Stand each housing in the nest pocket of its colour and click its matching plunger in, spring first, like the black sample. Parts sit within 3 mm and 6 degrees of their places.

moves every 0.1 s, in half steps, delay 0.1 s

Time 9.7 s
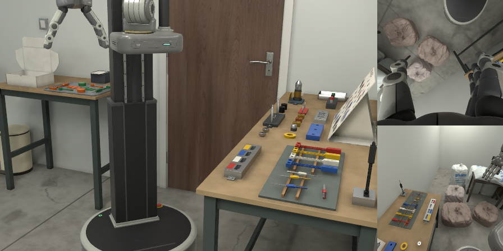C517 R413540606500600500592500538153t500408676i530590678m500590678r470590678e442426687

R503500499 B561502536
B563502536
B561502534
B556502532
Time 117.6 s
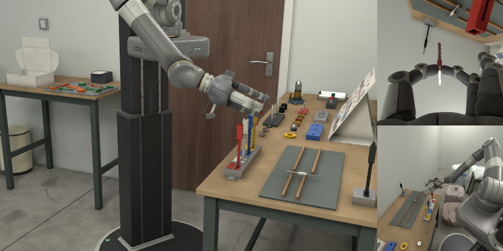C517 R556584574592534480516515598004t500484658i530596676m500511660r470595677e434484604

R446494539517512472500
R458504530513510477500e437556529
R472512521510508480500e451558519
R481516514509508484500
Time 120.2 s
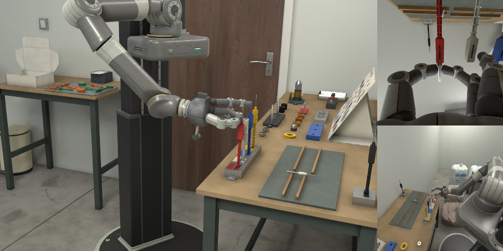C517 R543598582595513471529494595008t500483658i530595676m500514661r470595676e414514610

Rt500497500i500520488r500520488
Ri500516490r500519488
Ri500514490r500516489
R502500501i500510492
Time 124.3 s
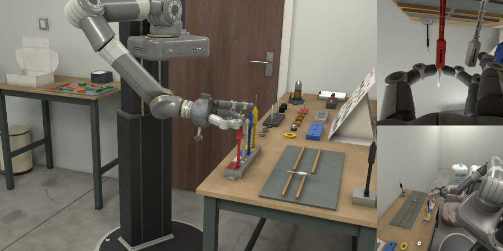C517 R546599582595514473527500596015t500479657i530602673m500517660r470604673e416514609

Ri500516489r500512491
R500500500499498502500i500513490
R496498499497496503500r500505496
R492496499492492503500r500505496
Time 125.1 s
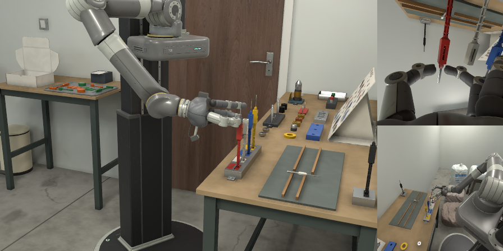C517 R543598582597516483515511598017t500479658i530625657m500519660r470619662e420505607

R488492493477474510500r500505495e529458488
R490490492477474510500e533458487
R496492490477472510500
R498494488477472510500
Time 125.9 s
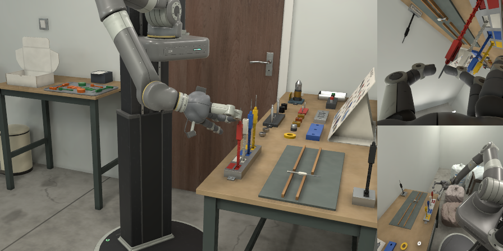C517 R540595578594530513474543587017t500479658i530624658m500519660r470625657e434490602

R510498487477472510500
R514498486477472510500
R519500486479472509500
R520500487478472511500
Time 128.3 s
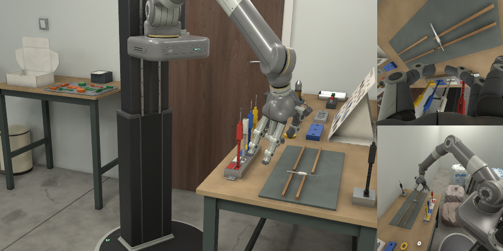C517 R580610568519594527426532440019t500478658i530624658m500520660r470625657e514482602

R539534505477472510500
R537534504477472510500
R536538506477472508500
R535540505477472508500
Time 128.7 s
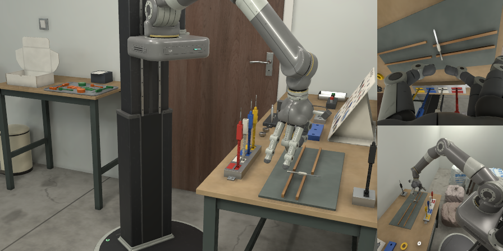C517 R587617568509598516438517423019t500478658i530624658m500520660r470625657e524485606

R526536506479474509500
R521532506484478509500
R516526504487484506500
R512522503490488504500
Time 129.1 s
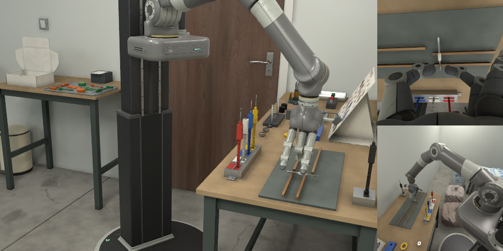C517 R594626569500600501456501410019t500478658i530624658m500520660r470625657e537490613

R507516503493492501500e510508506
R504510501496494500500
R501504498497496501500
R500502500497498501500
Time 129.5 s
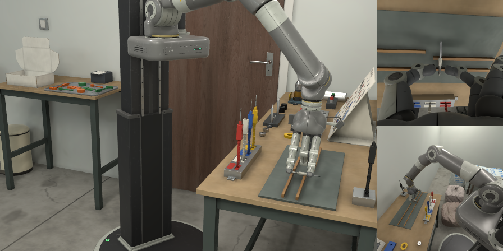C517 R595629570498600496461496408019t500478658i530624658m500520660r470625657e539492614

hold
hold
hold
R498514499497500501500
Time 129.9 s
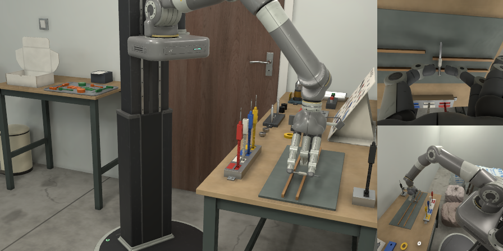C517 R595629570498600495462495408019t500478658i530624658m500520660r470625657e539492615

R499526497493500501500
R500532500
R500530500
R498524499
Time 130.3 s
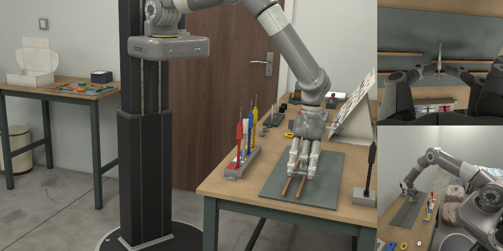C517 R596634569497600492462492408019t500478658i530624658m500520660r470625657e541495616

R498516499t500505500m500496500
R500512500m500495500
R500508500t500505500m500495500
R500504500t500504500m500495500
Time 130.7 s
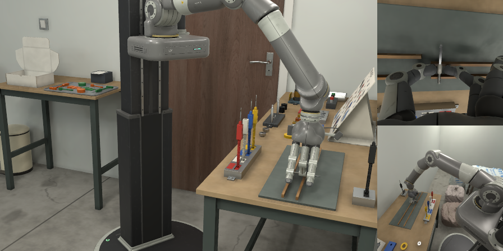C517 R595638569497600492462492408012t500482658i530624658m500517660r470625657e542499615

R500502500t500503500m500495500
Rt500503500m500495500
Rt500500499m500497498r500499501
Rt500502498i500498502m500494496r500496504
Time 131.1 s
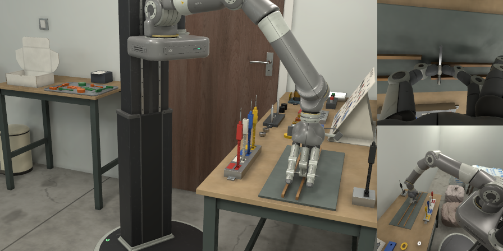C517 R595639569497600492462492408006t500484658i530624658m500513661r470625657e542499615

Rt500505496i500494505m500490493r500493506
R500494500i500490508m500490494r500493506
R500484500t500506497i500491507m500489495r500492506
R500476500i500492506m500490495r500492506
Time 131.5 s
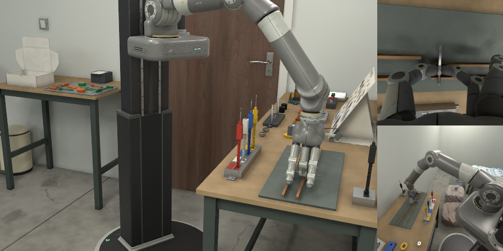C517 R595637569497600492462492408004t500484657i530615665m500512659r470617663e542498616

R498474499i500492505r500492506
R498478499t500507497i500492505m500490495r500492505
R500482500i500492505r500492505
Ri500492505r500492505
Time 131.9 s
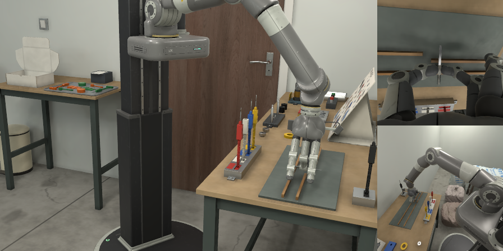C517 R595633569497600492462492408004t500484657i530607670m500512659r470608669e541494616

R500496500r500492505
hold
R500500500
R499498502
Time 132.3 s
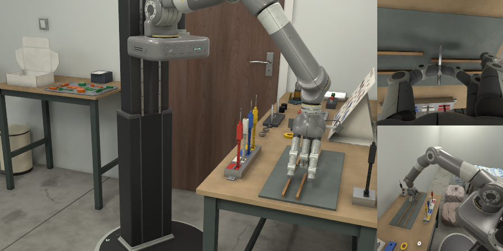C517 R595632569497600492462492408004t500485658i530600674m500512660r470600674e541493616

R496488500500500496500
R492476499500498489500
R487462499499496480500
R481450503499496476500
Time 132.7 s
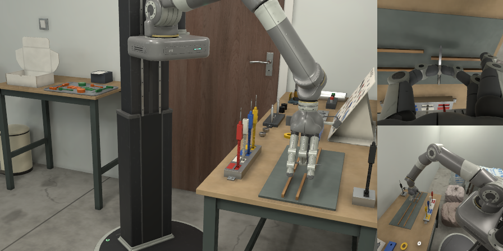C517 R594627569506600492463494407004t500485658i530600675m500512660r470599675e536486614

R474440507498496471500
R468432509497494464500
R463432511496494462500
R458434513495496464500
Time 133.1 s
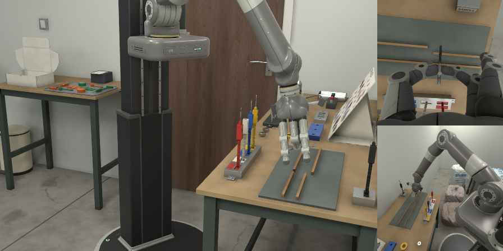C517 R589615571527596489465499406004t500485658i530600675m500512660r470599675e522472611

R458438518495496464500
R458442520495496464500
R455448521494498465500
R454450523493498465500e369496484
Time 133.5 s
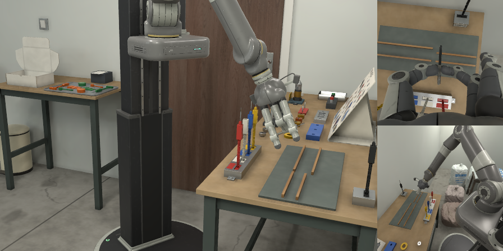C517 R579600575554583485468504405004t500485658i530600675m500512660r470599675e489461606

R452454528491498464500e369506489
R451456532491500464500
R450460534489500463500
R451466536489502463500
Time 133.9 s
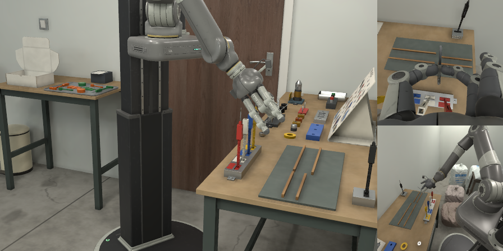C517 R570590581571568480469503405004t500485658i530600675m500512660r470599675e470461605

R453472537489502463500
R453478537487504463500
R455486538487506463500
R459492538486506464500
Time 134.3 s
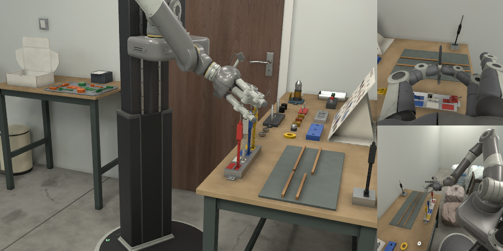C517 R558583590586541471467502406004t500485658i530600675m500512660r470599675e439476605

R464498535486508464500e412612499
R470506533486508464500
R476512527487508469500
R484516519489510474500
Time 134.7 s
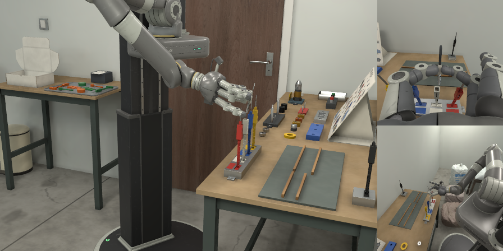C517 R552582596591518463462501407004t500485658i530600675m500512660r470599675e426494605

R493518512491508479500
R497516507491506484500
R499512504496504490500
R499510502499502493500
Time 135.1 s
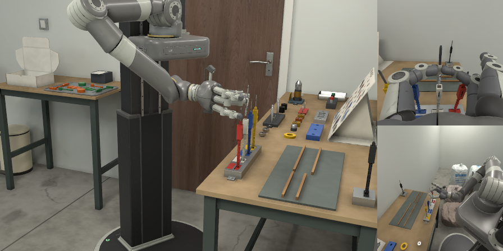C517 R550585599590502457457500410004t500485658i530600675m500512660r470599675e419517607

R501506503498502495500
R500504500
hold
hold
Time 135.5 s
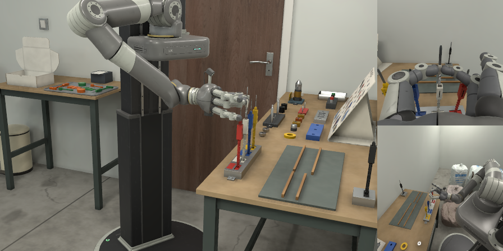C517 R550586599590499456456500410004t500485658i530600675m500512660r470599675e418520608

hold
R501502498502502501500t500508495i500501499m500487493
R500506496501506503500t500513492m500480488r500501499
R500512496t500514491i500500499m500478486r500500499
R501518498t500515491i500498501m500477486r500499500
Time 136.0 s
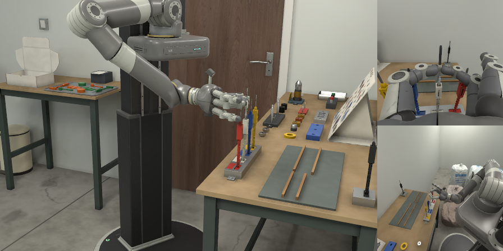C517 R550588598589500453453500411004t500485657i530600674m500511660r470599674e418522608

R500524500i500496502r500497501
R499528502i500495502r500496502
R500530500i500497501m500477485
R500530500t500512493m500482489
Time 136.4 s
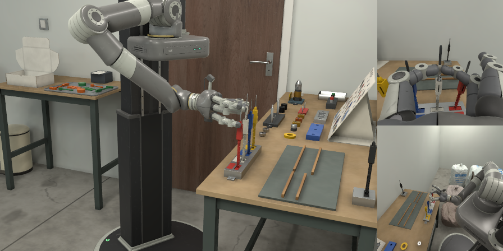C517 R550594598589500453453500411003t500485658i530595676m500511660r470596676e419527608

R500522500t500504498i500502499m500493497r500501499
R500512500t500499500m500501500r500502499
R500510500t500498500m500502500
R500512500t500496500m500503500
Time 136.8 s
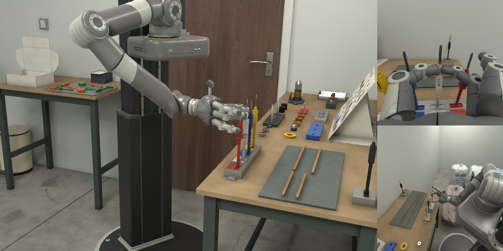C517 R550597598589500453453500411006t500484658i530597675m500513661r470597675e420530608

R500508500t500495499i500501500m500504499
Rt500494500i500513493m500506500r500513493
Rt500497500i500519488r500519489
Ri500518488m500503500r500519488
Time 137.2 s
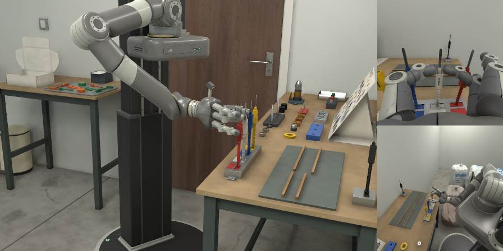C517 R550598598589500453453500411017t500479658i530607670m500518661r470608670e420531608

Ri500515489r500514489
R502500501r500510492
R507500499i500507495r500507494
R512500496i500504497
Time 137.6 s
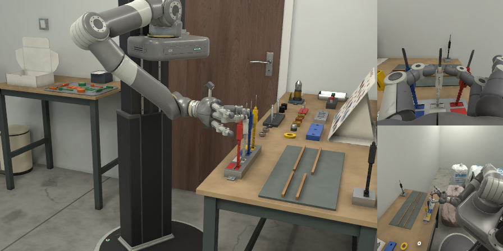C517 R550598598589500453453500411018t500478658i530621660m500519660r470622659e420531608

R510500497i500502498
Rr500501499
Ri500502498
Rt500504500i500503497m500496500
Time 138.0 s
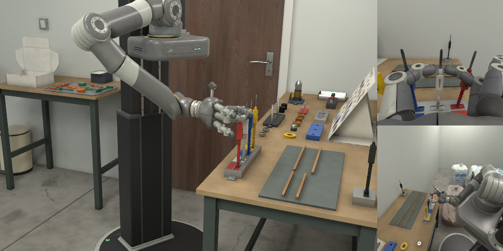C517 R552598597589500453453500411018t500478658i530621660m500519660r470624657e421532607

Rt500505500m500495500
Rt500505500m500495500
Rt500504500m500495500
Rt500503500m500495500
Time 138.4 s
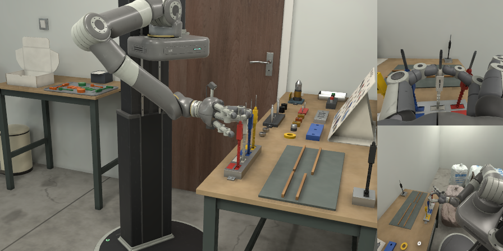C517 R552598597589500453453500411008t500483658i530620661m500514660r470624657e421532607

Rt500499500m500499499
Rt500503497i500502498m500492495r500497503
Rt500508494i500499501m500485490r500493506
Rt500512492i500495504m500480487
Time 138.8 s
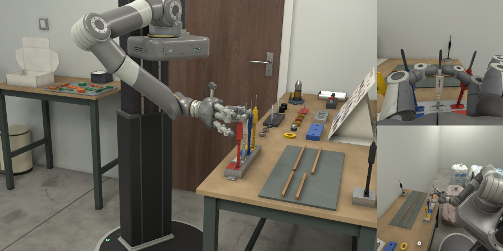C517 R552598597589500453453500411005t500484657i530619662m500512659r470622659e421532607

R501506498t500512493i500493505r500492506
R501512498t500513493i500492506m500480488r500492506
R500514500t500513493i500492505m500479487r500492506
R497516501i500492505r500492505
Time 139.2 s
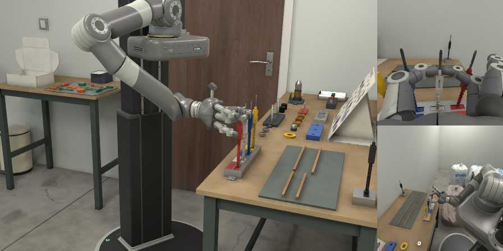C517 R552599597589500454454500411003t500485656i530611668m500511659r470612667e421532607

R498516499r500492505
Ri500494504m500478486r500492505
R498510499i500494503r500492505
R498504499r500493504
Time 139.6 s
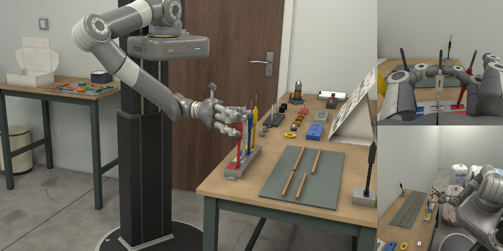C517 R552599597589500454454500411003t500485656i530603673m500511659r470603673e421532607

R498498499
R500492500i500497501
R500492500i500496502r500498501
hold
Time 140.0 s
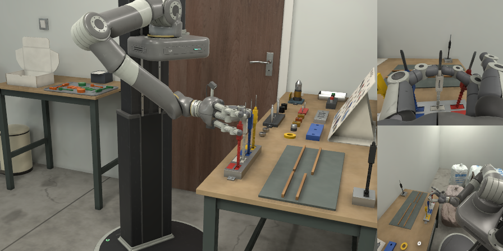C517 R552598597589501454454500411003t500485656i530599675m500511659r470599675e421531607

Ri500496501
hold
hold
R503504499501502503500t500507497i500501500m500488494
R505508498t500500501m500499500
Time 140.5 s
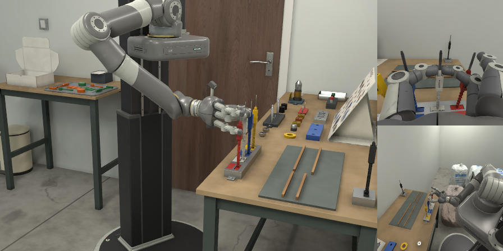C517 R552598597588501453453500412003t500485656i530594676m500511659r470598675e421531607

R504506500501500503500t500498500i500501500m500501500
Rt500497499m500502499
Rt500496499m500503499
Rm500503499
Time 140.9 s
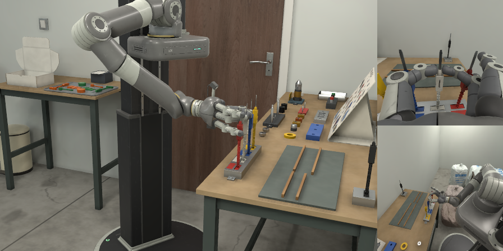C517 R552599597588502453453500412009t500482657i530595676m500514659r470598675e421531607

Rt500497500
Rt500499500i500512494m500503500r500511494
R492500503t500499501i500519489m500503501r500516490e500496500
R484500509i500519489r500519487e495492502
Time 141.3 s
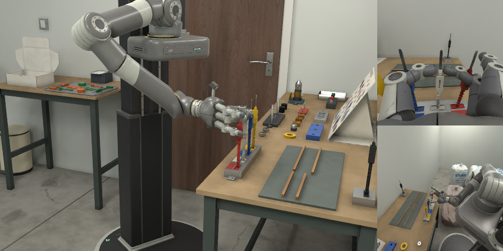C517 R552599597588502453453500412015t500480657i530605671m500517659r470606671e421531607

R472498517i500516489r500514490
R458498524t500496501i500511491m500504501r500511491
R450498529t500488501i500508493m500513501r500508494
R447498531t500486502m500514500
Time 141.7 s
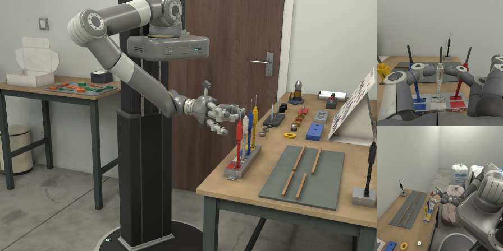C517 R543598602588503453453500412024t500476658i530621660m500522660r470622659e416528610

R453500526i500503497
R464498520
R478498513t500497500i500501499
R486500507t500499499r500501499
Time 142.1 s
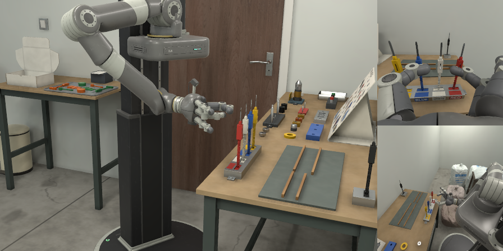C517 R535598607588503453453500412044t500465659i530624657m500533660r470624658e412525613

R494500504
hold
hold
hold
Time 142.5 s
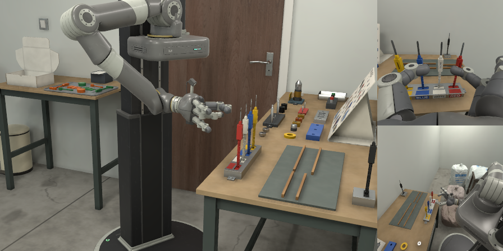C517 R534598608588502453453500412045t500465658i530624657m500533660r470623658e411525614

hold
hold
hold
hold
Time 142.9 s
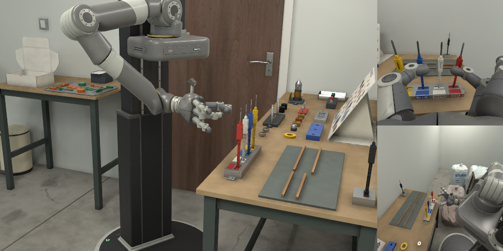C517 R534598608588502453453500412045t500465658i530624657m500533660r470623658e411525614

hold
hold
hold
hold
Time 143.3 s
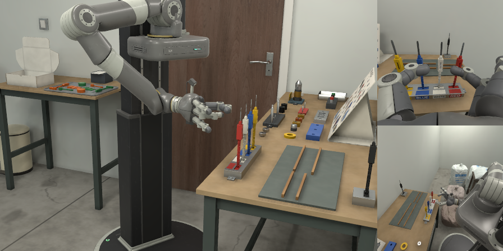C517 R534598608588502453453500412045t500465658i530624657m500533660r470623658e411525614

hold
hold
hold
hold
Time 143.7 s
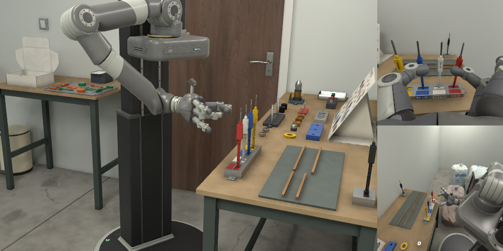C517 R534598608588502453453500412045t500465658i530624657m500533660r470623658e411525614

done
